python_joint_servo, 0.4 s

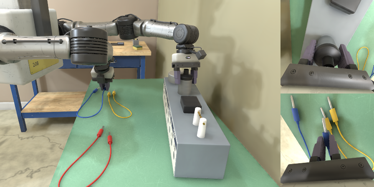R joints 95 8 -107 121 78 -55 23, 322 101 888, -2 34 -94, 100 5 0, 14. L joints 97 1 -99 42 109 -76 -32, 694 -24 988, 8 -25 -97, -95 -32 0, 52. Torso joints 260. Base. Camera 660 -810 1253, -16 91 -39, 98 18 1
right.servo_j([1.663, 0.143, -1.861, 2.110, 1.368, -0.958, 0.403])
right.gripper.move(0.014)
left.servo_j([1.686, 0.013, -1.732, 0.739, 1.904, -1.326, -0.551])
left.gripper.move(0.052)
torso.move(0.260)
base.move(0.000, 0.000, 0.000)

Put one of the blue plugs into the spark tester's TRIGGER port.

right.servo_j([1.704, 0.308, -1.869, 2.153, 1.338, -0.993, 0.605])
right.gripper.move(0.000)
left.servo_j([1.686, 0.023, -1.734, 0.762, 1.901, -1.319, -0.539])
left.gripper.move(0.042)
torso.move(0.261)
